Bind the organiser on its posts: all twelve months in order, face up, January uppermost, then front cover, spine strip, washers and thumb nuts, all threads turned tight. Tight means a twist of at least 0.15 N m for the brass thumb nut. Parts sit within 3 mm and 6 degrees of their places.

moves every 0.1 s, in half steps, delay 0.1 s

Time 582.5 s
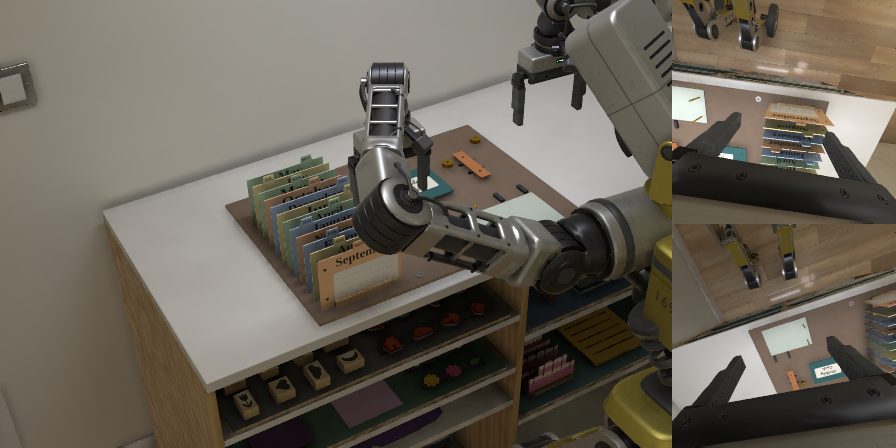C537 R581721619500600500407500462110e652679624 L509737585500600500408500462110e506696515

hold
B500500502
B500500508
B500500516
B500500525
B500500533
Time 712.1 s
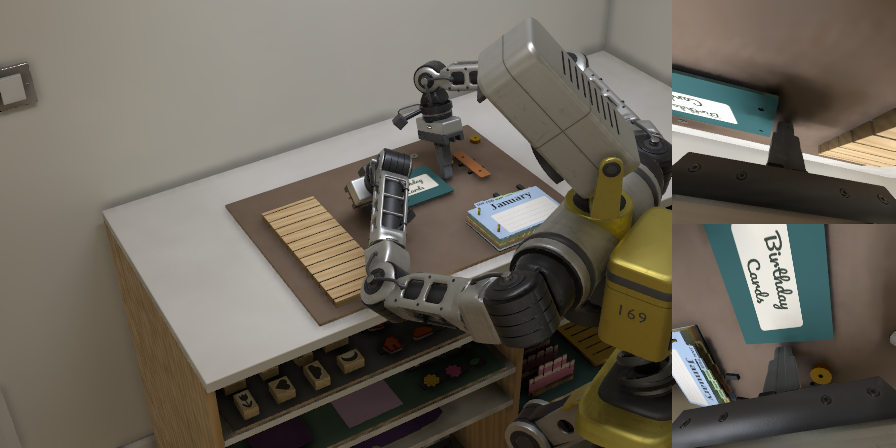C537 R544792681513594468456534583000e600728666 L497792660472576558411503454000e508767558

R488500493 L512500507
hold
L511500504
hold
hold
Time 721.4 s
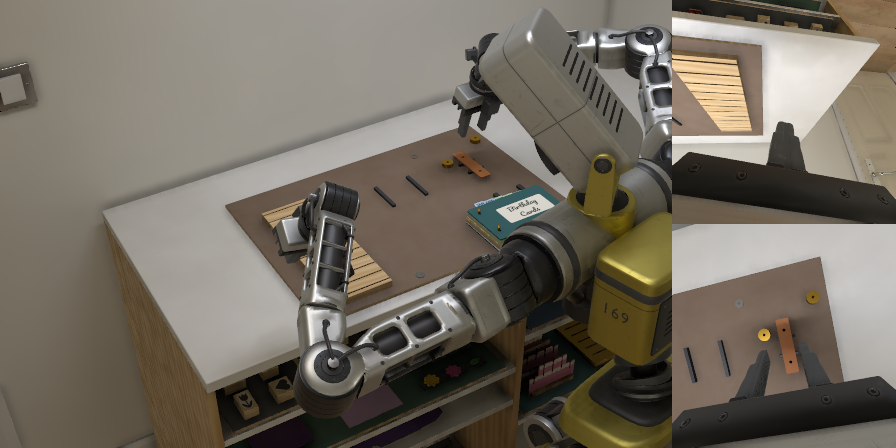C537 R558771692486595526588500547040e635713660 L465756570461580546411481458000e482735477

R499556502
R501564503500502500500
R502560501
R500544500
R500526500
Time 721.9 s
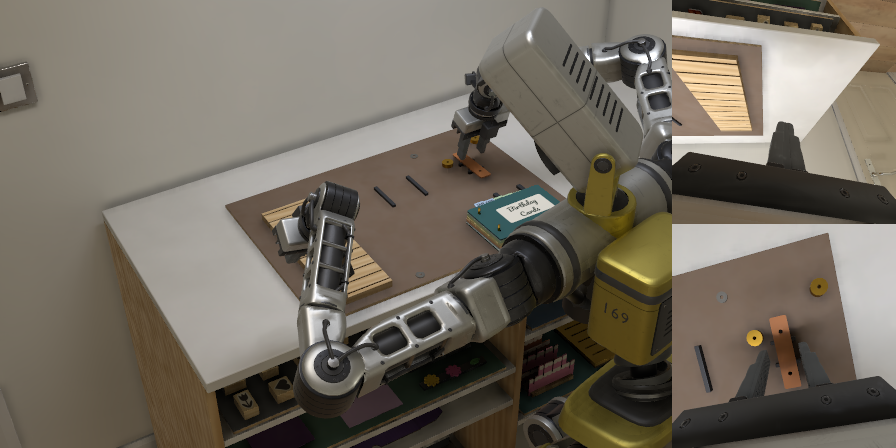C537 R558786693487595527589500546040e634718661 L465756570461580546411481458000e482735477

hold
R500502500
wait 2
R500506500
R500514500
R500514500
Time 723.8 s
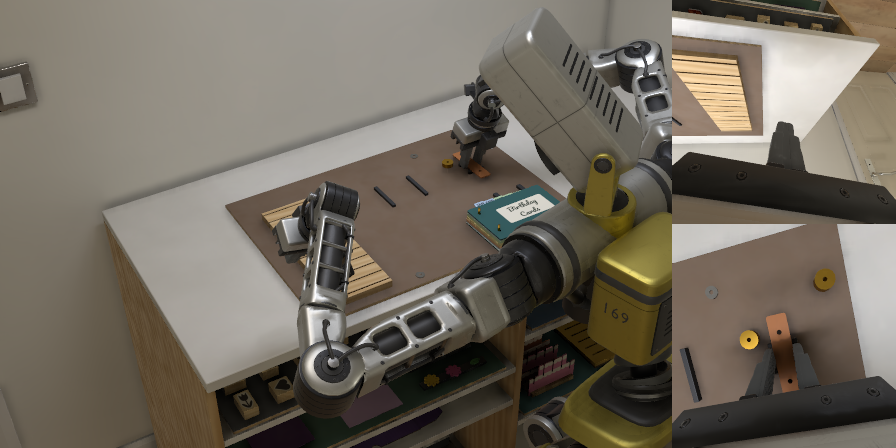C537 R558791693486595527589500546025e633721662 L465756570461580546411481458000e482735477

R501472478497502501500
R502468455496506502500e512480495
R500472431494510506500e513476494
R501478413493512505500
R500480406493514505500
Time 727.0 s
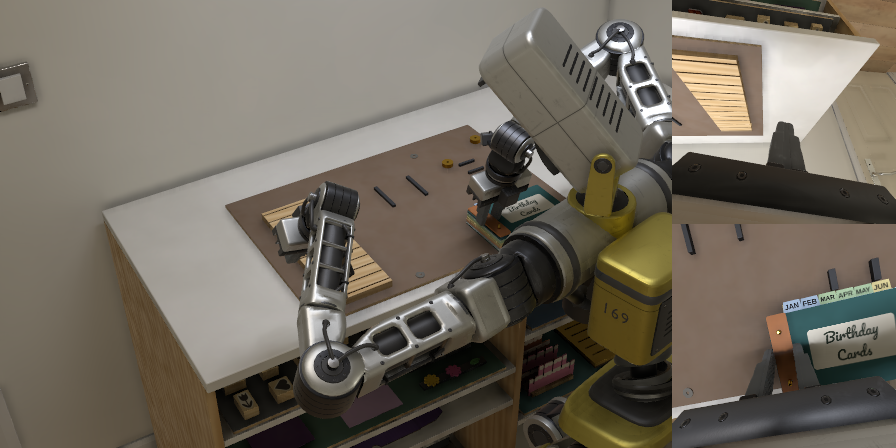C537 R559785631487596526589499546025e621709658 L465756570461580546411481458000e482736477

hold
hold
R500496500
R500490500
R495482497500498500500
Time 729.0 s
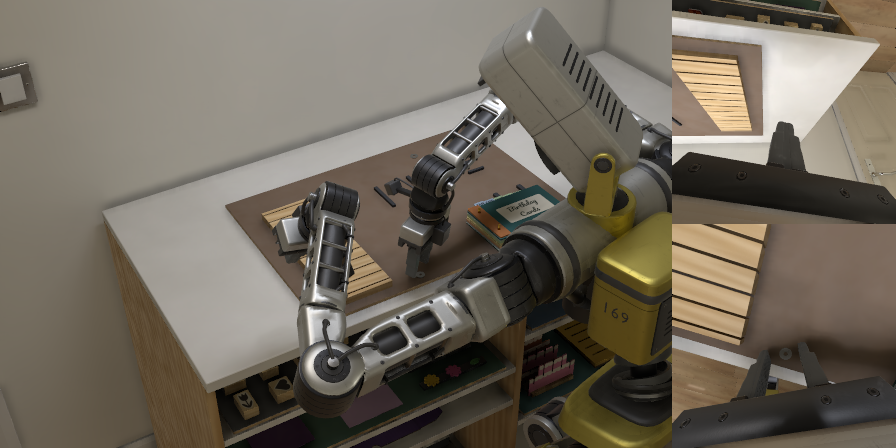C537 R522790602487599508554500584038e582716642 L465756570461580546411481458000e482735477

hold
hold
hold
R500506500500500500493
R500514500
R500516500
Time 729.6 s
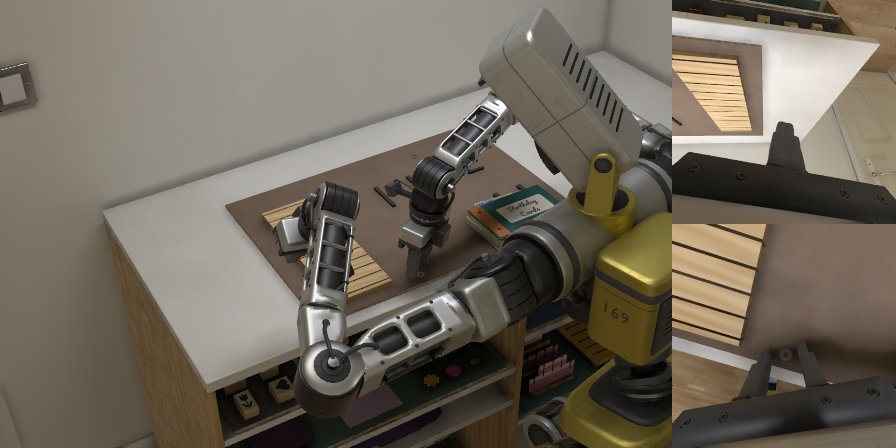C537 R522791602487599508554500584031e581717642 L465756570461580546411481458000e482735477

R500510500
R500506500
hold
hold
R500504500500500500482
hold
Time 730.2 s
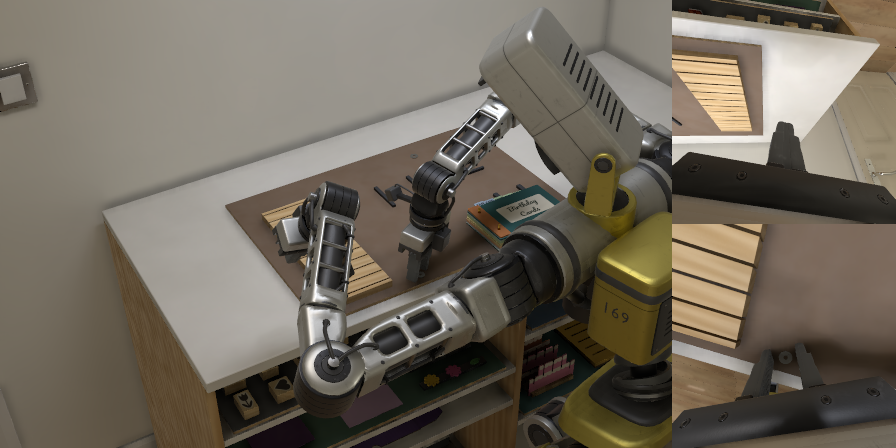C537 R522793602487599508554500584031e581718642 L465756570461580546411481458000e482735477

hold
hold
R502500501
R502492501e503490499
R507480504500496500500e510484503
R517470510500492500500e521480512
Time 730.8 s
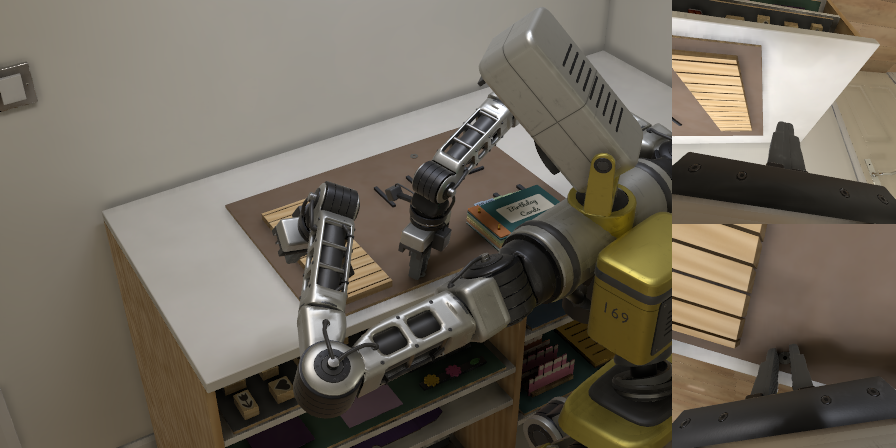C537 R522793602487599508554500584016e581717642 L465756570461580546411481458000e482735477

R535468520499484497500
R555470529501474498500
R567476536500468500500
R572478539500466500500
R574478540501464498500
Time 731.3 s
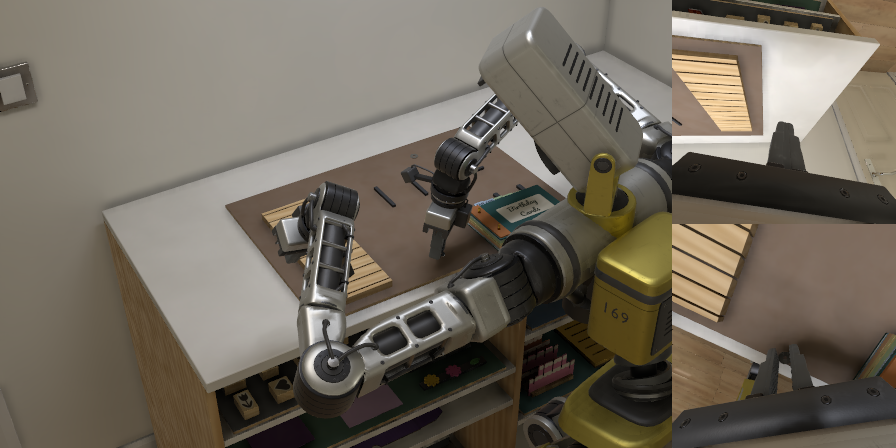C537 R533785608486599506537500593016e594713650 L465756570461580546411481458000e482735477

R574478540501464498500
R574478540498464499500
R574480540498466499500
R564488534501470498500e586504514
R550500526501476498500e563506506
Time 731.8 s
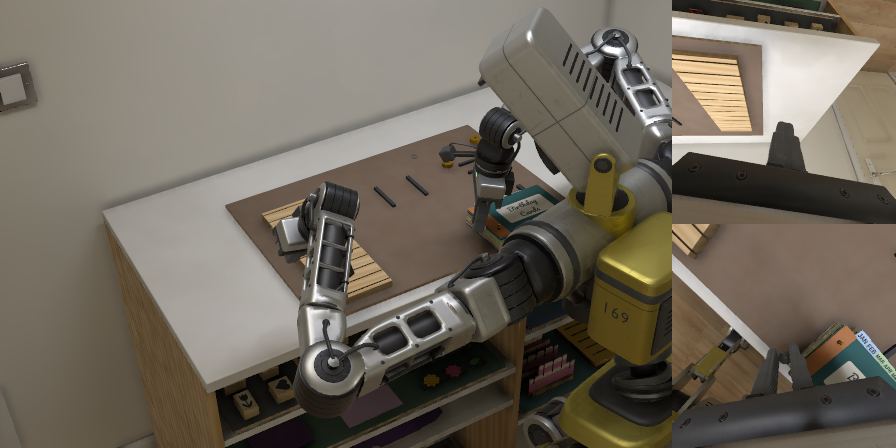C537 R554779619484599500504500600016e621713659 L465756570461580546411481458000e482735477

R530508517501484498500
R514512508
R503510502
hold
hold
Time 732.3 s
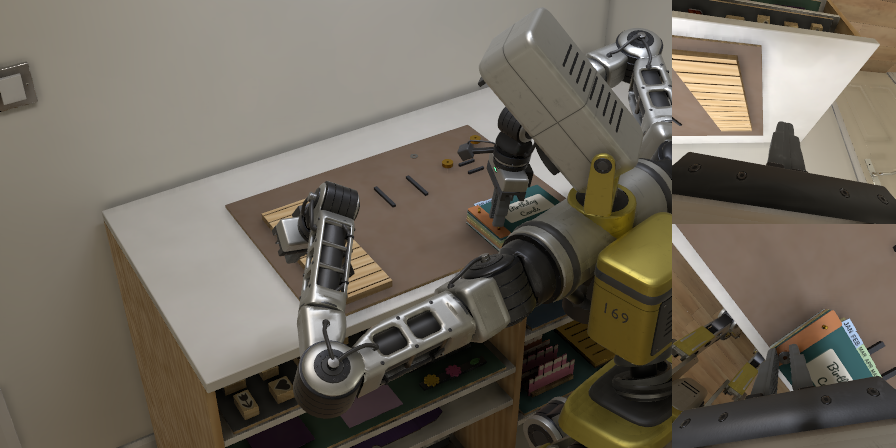C537 R561780622485599499491499600016e630715660 L465756570461580546411481458000e482736477

hold
R500504500
R500506500
R500510500
R500510500
R500512500
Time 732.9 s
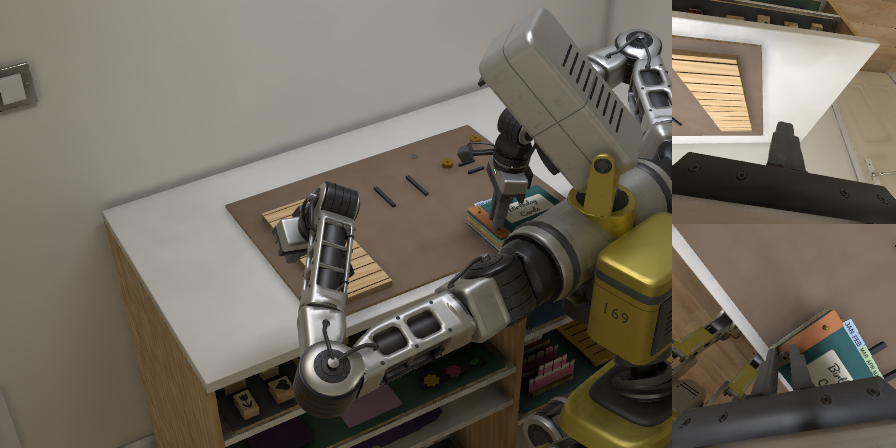C537 R561781623485599499492500600016e630715661 L465756570461580546411481458000e482736477

R500512500
R500510500
R500508500
R500506500
hold
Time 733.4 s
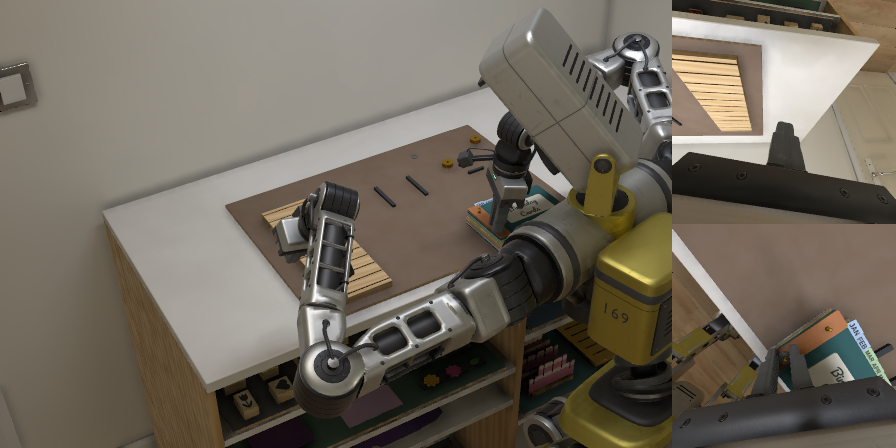C537 R561784623485599499492499600016e630717661 L465756570461580546411481458000e482736477

hold
R500500500500500500515
hold
hold
hold
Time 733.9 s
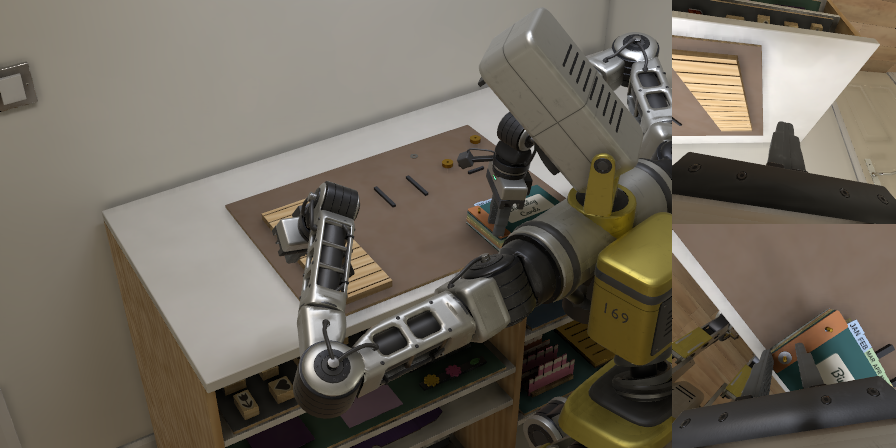C537 R561785623485599499492500600031e630717661 L465756570461580546411481458000e482736477

R500498500
R500492500
R498486503
R491478520499506502500
R483472539500512504500
R472474562502520505500
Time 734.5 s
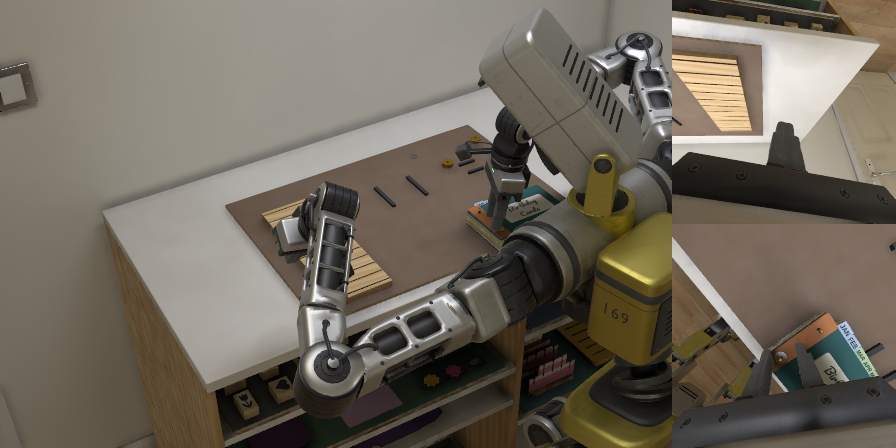C537 R560781626484599499495500600031e631716661 L465756570461580546411481458000e482736477

R463480582503528506500e505496498
R458486594502532508500e503496499
R456490597504532509500
R458498598502532508500
R459504596501532507500
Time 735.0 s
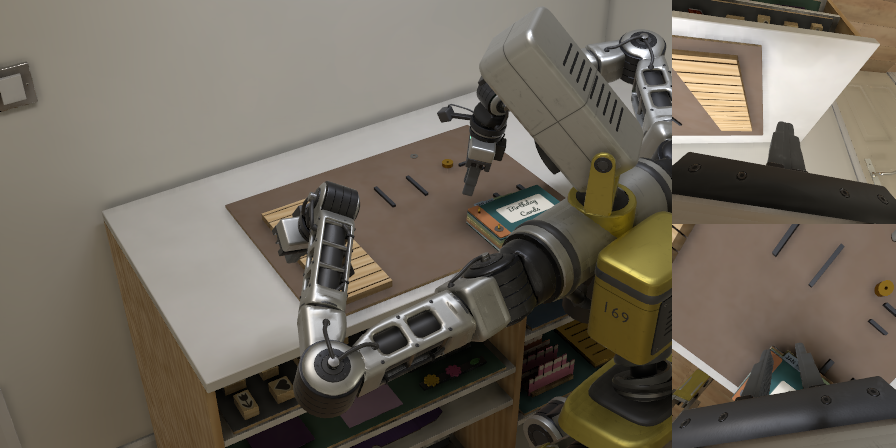C537 R550776649478597507522498598031e632716661 L465756570461580546411481458000e482735477

R459510596502532508500
R460514595502530508500
R462516596501530507500
R459516596502530508500e462512499
R458518598506530510500e458512497
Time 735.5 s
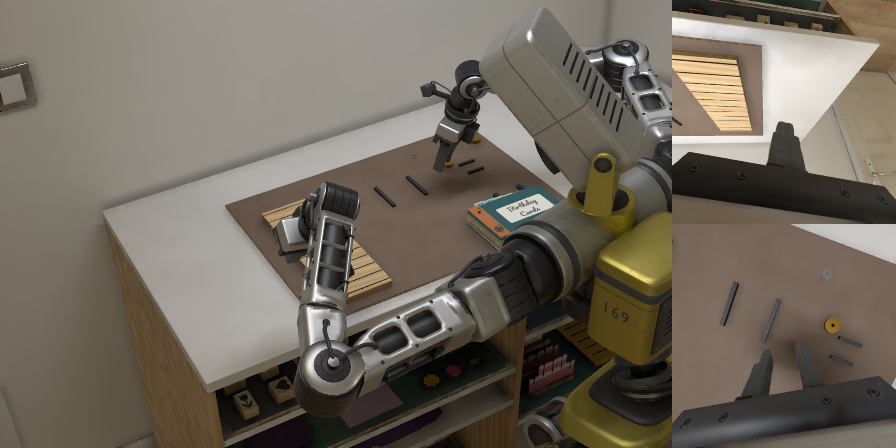C537 R539780676475596514550501587031e625720661 L465756570461580546411481458000e482735477

R460516599509528512500e458516497
R461518597512528511500
R464520592512526511500
R470526573508520509500
R479528550508514507500
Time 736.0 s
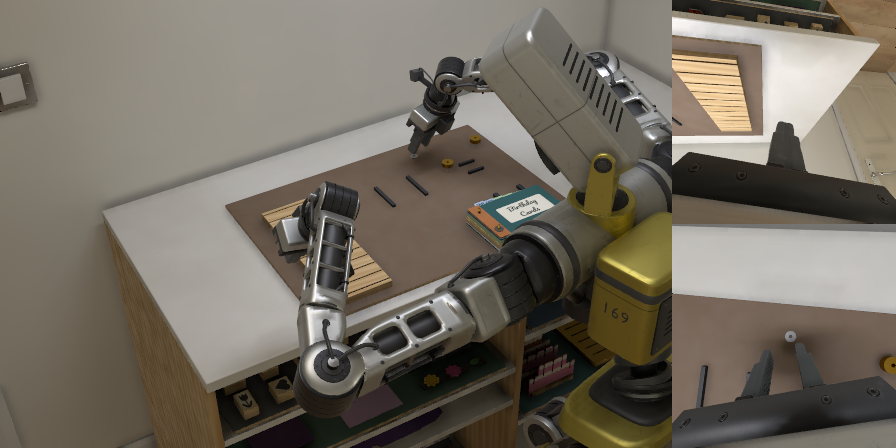C537 R529785702471592528570500571031e613725660 L465756570461580546411481458000e482735477

R488526525505508503500
R495520509
hold
R498504499
R498500499
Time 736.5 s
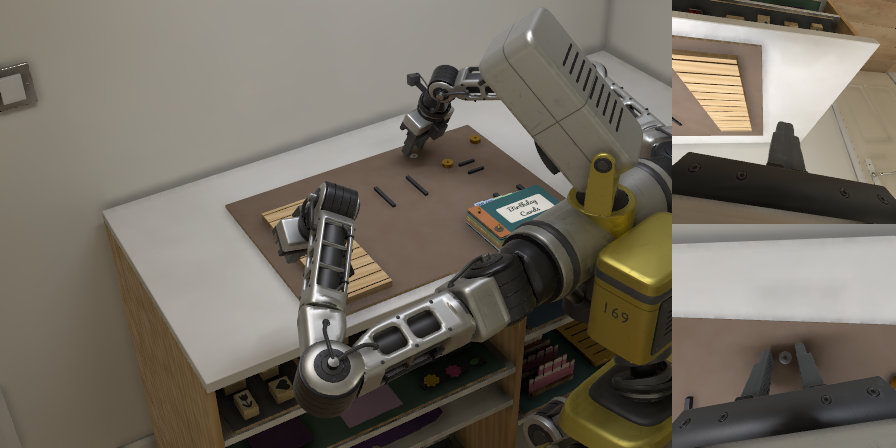C537 R527790708471590532574500567031e608730659 L465756570461580546411481458000e482735477

hold
R500500500
R500506500
R500514500
R500516500
R500512500
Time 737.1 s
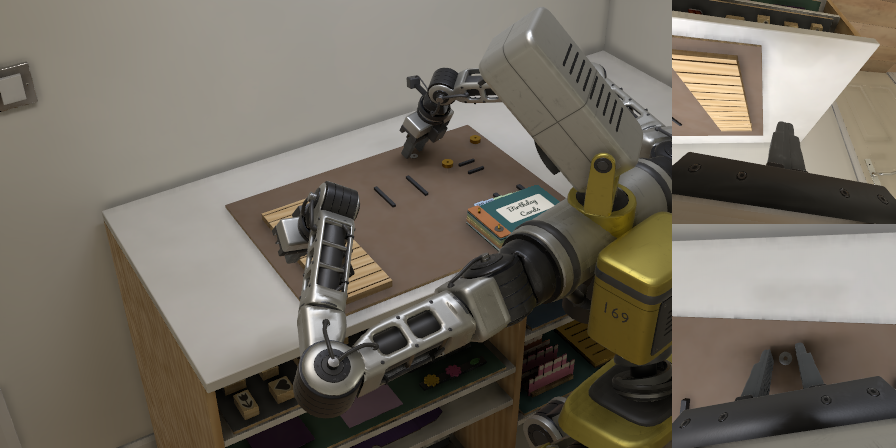C537 R527792708471590532574500568031e607730659 L465756570461580546411481458000e482735477

hold
hold
R500504500500500500482
hold
hold
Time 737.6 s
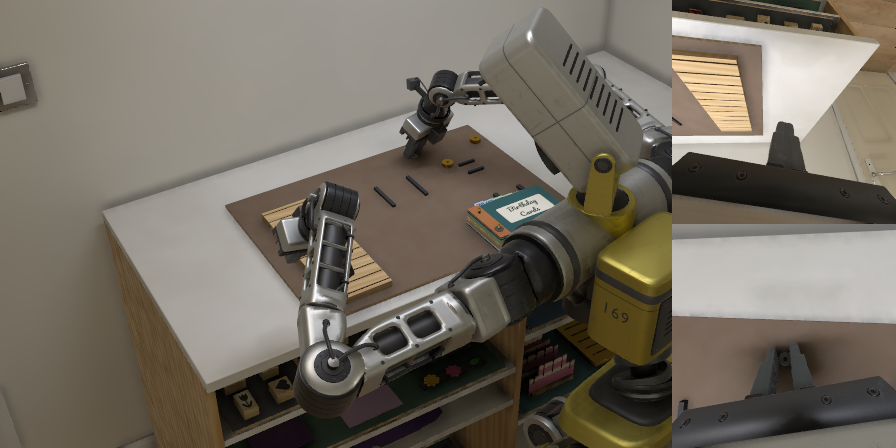C537 R527792708471590532574500568017e607731659 L465756570461580546411481458000e482735477

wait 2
R500498500
R502488497
R504476484498494499500
R511468469498488499500
R517468445497480498500
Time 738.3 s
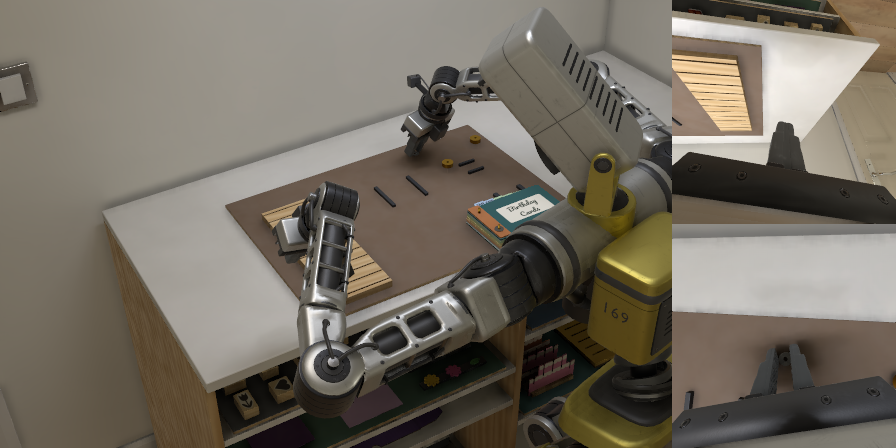C537 R528789705470590531572500570017e609729660 L465756570461580546411481458000e482735477

R523474423495472497500
R527480412495466497500
R530482407495464497500
R533482406497464498500e556480502
R535482405497464501500
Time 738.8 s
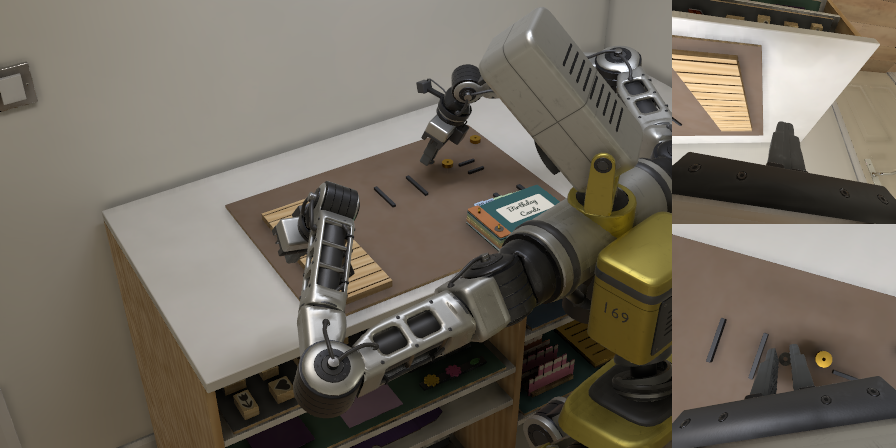C537 R535783683465592519549501587017e623724662 L465756570461580546411481458000e482735477

R538486404499464502500
R538488404500464504500
R540486405500464504500
R542486406501464503500
R542488406502464501500e538494494
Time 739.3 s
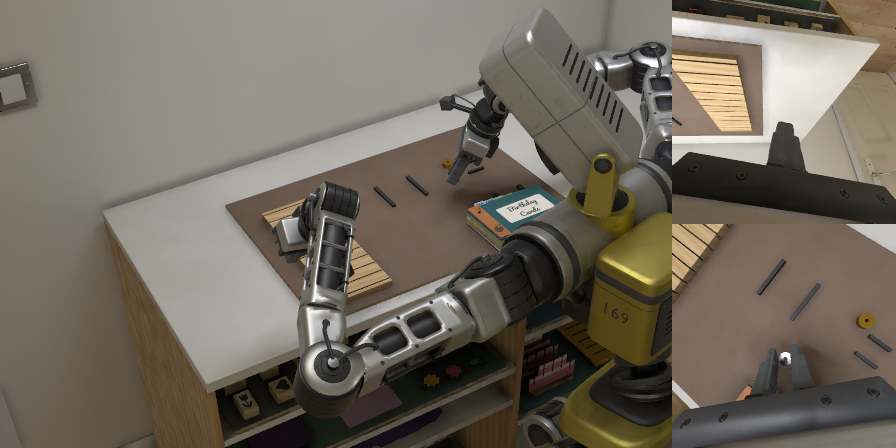C537 R545778657458591506517501598017e638722661 L465756570461580546411481458000e482735477

R540490413502466501500e532492493
R533500429500472500500
R524510449500480500500
R511514472500490500500
R504512489
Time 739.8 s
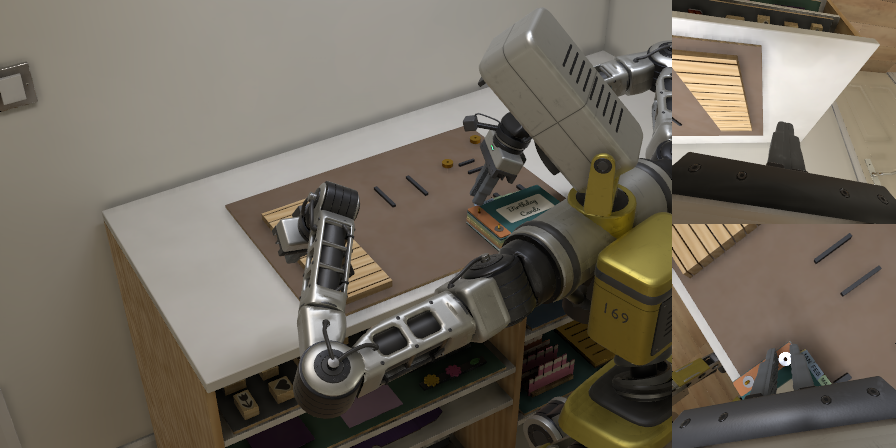C537 R554778638457590497492500600017e646722660 L465756570461580546411481458000e482736477

R501508498
hold
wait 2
R498502499
R497504498
R497506498
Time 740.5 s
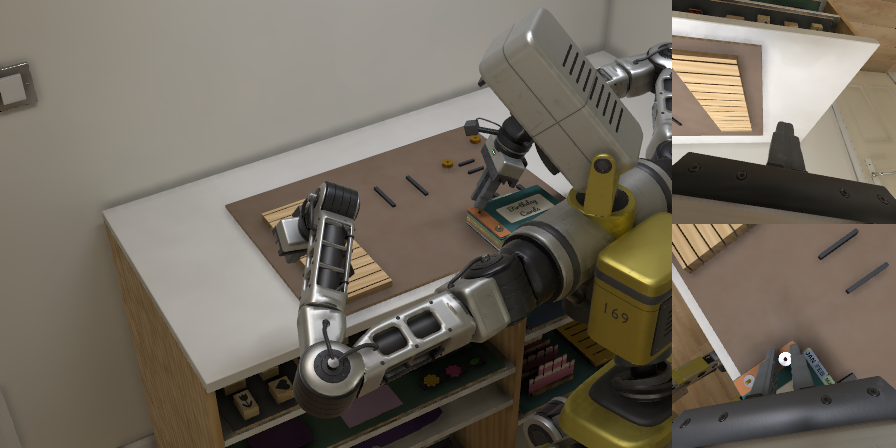C537 R554780637457590497492500600017e646722660 L465756570461580546411481458000e482736477

R498508499
R497510501
R497512501
R500512500
R500510500
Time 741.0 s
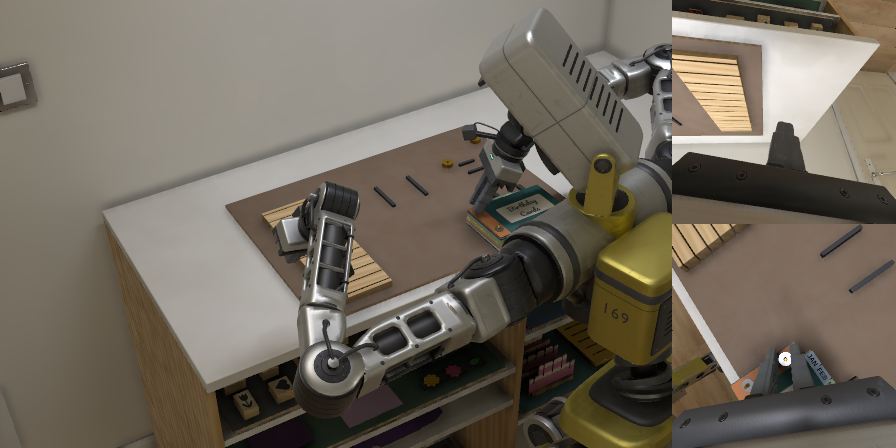C537 R553782637457590497492500600017e645723661 L465756570461580546411481458000e482736477

R500506500
hold
hold
R500500500500498500524
hold
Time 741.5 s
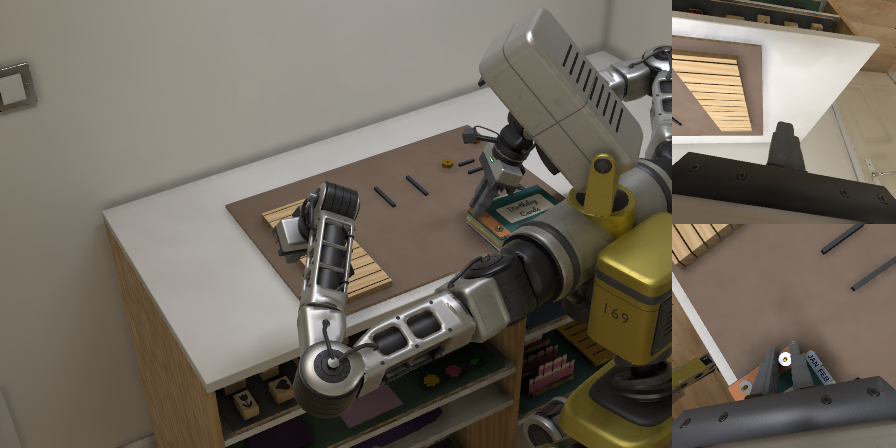C537 R553784637457590497492500600017e645724661 L465756570461580546411481458000e482736477

hold
hold
R500498500
R500492500
R500486504500502500500
R497480521498508499500
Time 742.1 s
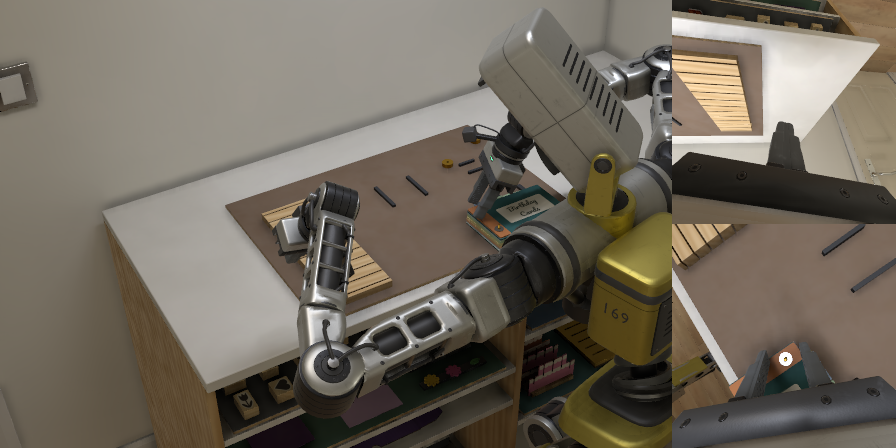C537 R553783637457590496491500600041e645724661 L465756570461580546411481458000e482736477

R491476543498514499500
R486482570497524498500
R481490590497532498500e488492500
R481496602498534496500e483492502
R483500607497534494500e475498504
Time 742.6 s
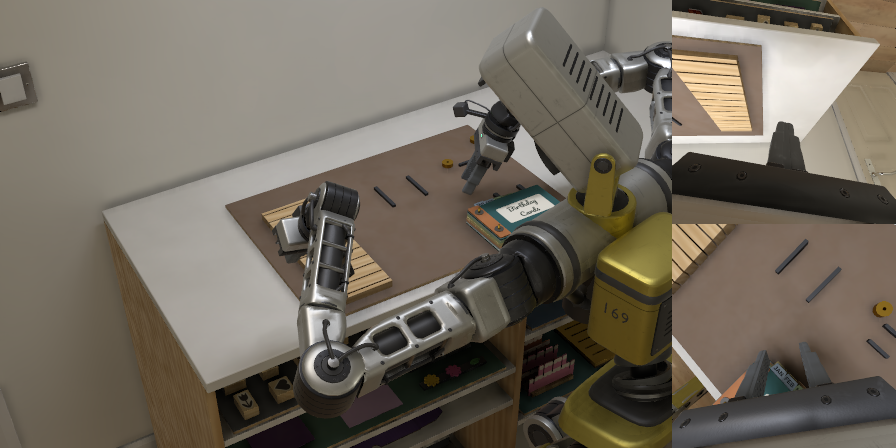C537 R550778655458591503512503599041e645722660 L465756570461580546411481458000e482735477

R485508607498536492500e465500505
R486512605499536490500e460500505
R487514603500534488500e451502505
R488518599501532489500e448502503
R491524580500526491500
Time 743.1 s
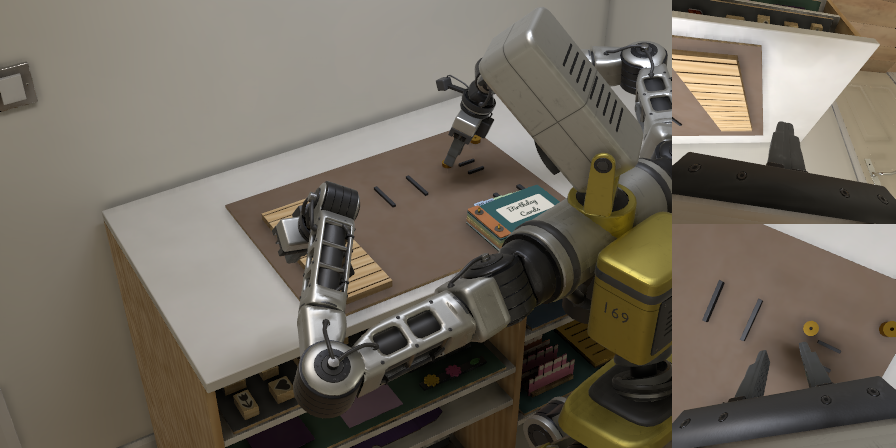C537 R546781684470594512544502590041e635722662 L465756570461580546411481458000e482735477

R493528556501518494500
R498526529502510497500
R500520509
hold
R500504500
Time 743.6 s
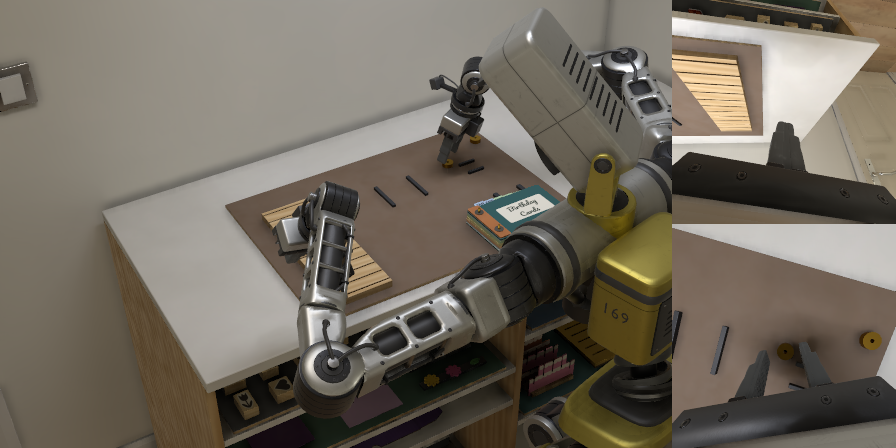C537 R545787694475596516554500584041e627725662 L465756570461580546411481458000e482736477

hold
R500500500
R500500500
R500506500
R500514500
R500520500
R499520502
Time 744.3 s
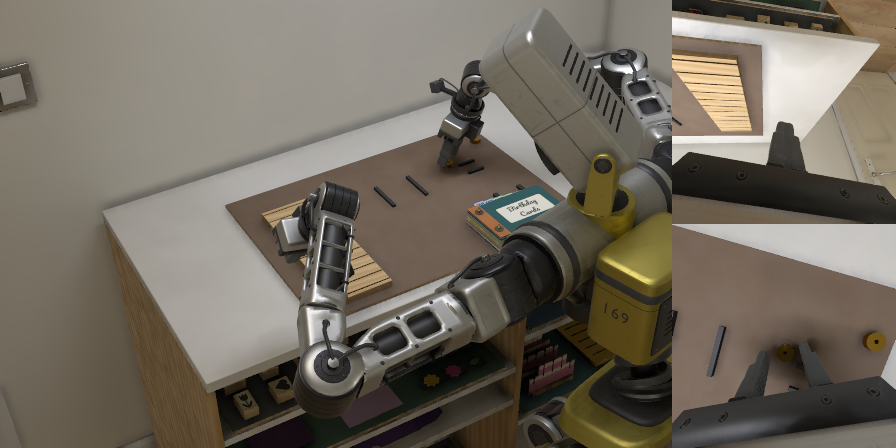C537 R545789694475595516554500584041e627725662 L465756570461580546411481458000e482736477

R499516502
R500512500
hold
hold
hold
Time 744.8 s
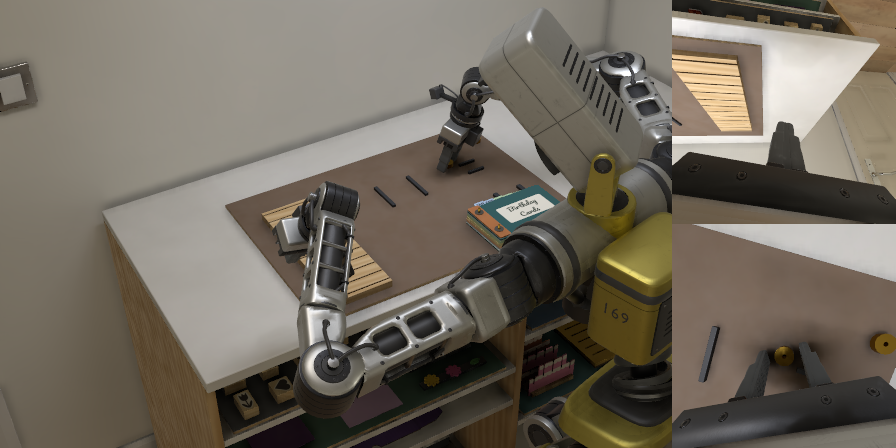C537 R545792694475595516554500584041e626727662 L465756570461580546411481458000e482736477

R500500500500500500473
hold
hold
hold
R500496500
R500488500
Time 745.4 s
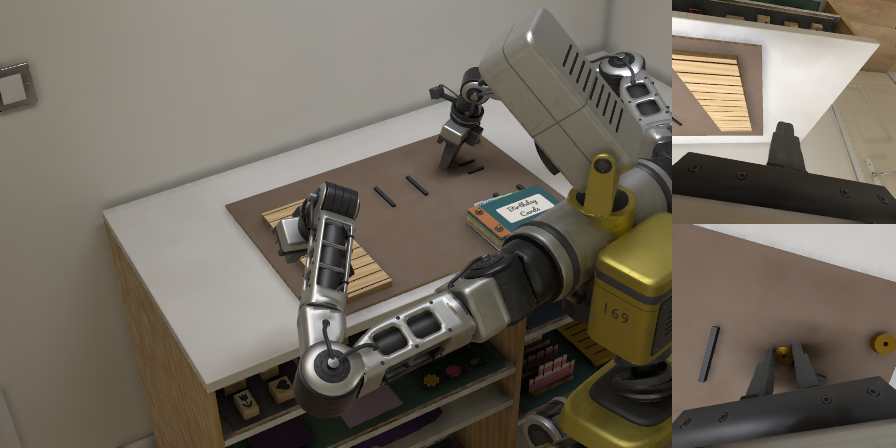C537 R545792694475595516554500584024e626727662 L465756570461580546411481458000e482736477

R501476489500496500500
R505468471500490500500
R509468448498484499500
R513472420498474499500
R516476403498468499500
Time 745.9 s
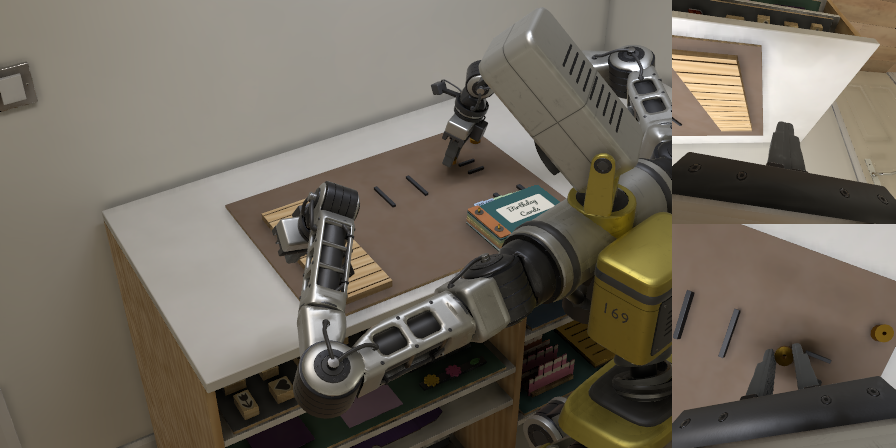C537 R547785686474596513546500589024e630724662 L465756570461580546411481458000e482736477

R519478398498466499500e532482495
R518480395498466499500
R519482394498466499500
R518480395500464500500
R517480397500464500500
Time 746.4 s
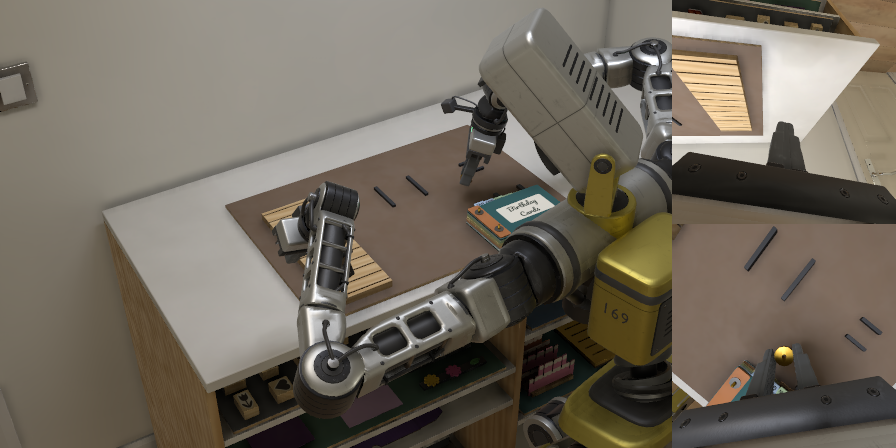C537 R551780657471596504515500599024e638720661 L465756570461580546411481458000e482736477

R516486408500468500500
R514500427499476502500e501492498
R508508454497484501500
R503512479498492499500
R499512493
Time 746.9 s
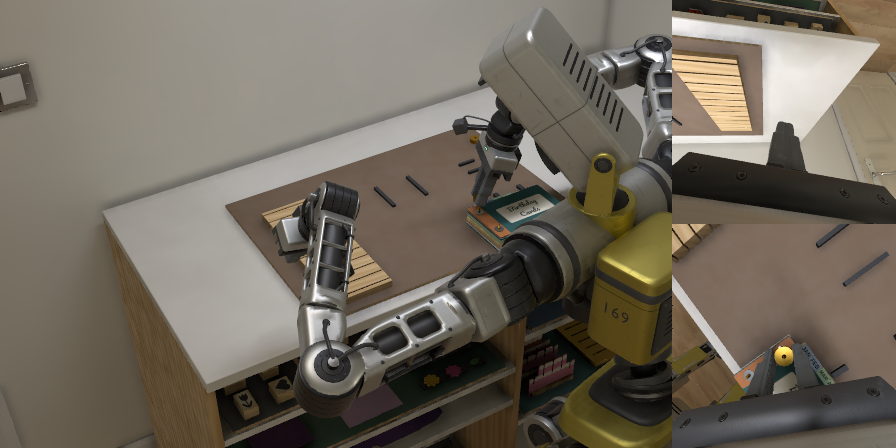C537 R555778638471596497492500600024e640718661 L465756570461580546411481458000e482735477

hold
hold
hold
R502504501
R502506501502500501500
R501510498
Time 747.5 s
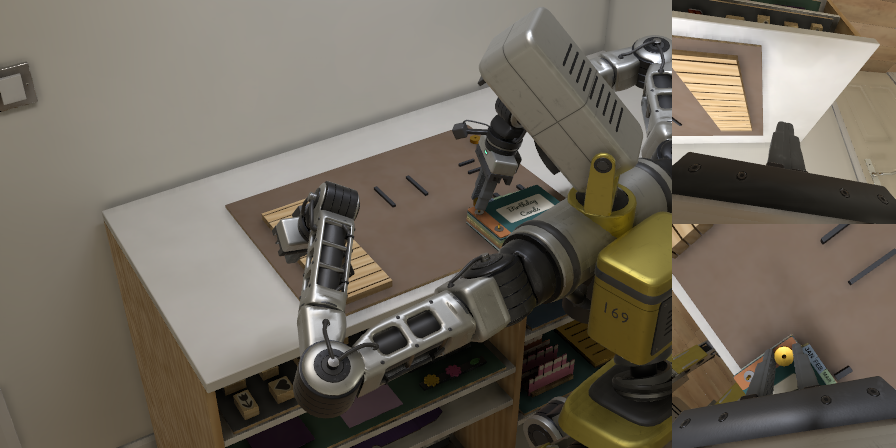C537 R555780637471596497491500600024e639719661 L465756570461580546411481458000e482735477

R501512498
R500510500
R500508500
hold
hold
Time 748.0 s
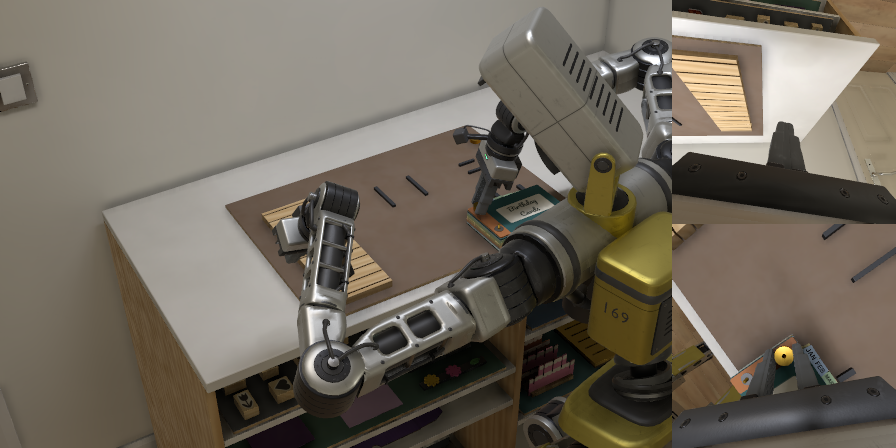C537 R555783637470595498491499600024e639720661 L465756570461580546411481458000e482735477

R500502500500500500517
hold
hold
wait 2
R500492500
R501484503
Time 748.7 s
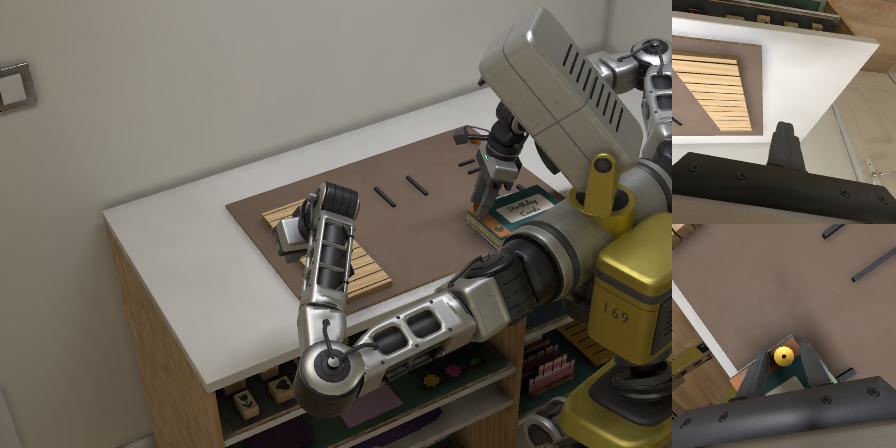C537 R555783637470595498491499600041e639720661 L465756570461580546411481458000e482735477

R502478517500504500500
R503478539501506498500
R505486567502512497500
R509498590503516495500
R511506603502520497500
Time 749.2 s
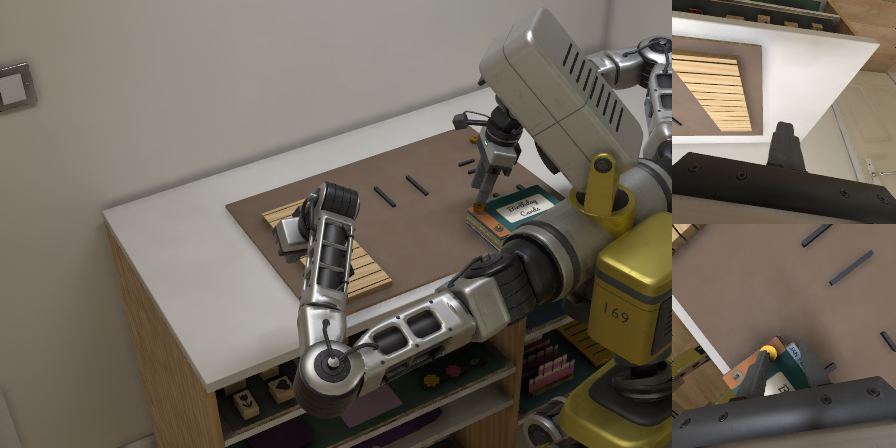C537 R556778646471596500497499600041e642719661 L465756570461580546411481458000e482735477

R511506607501522498500
R511506607498522499500e507504499
R509506606495524502500
R509504606495524504500
R512506605496526502500
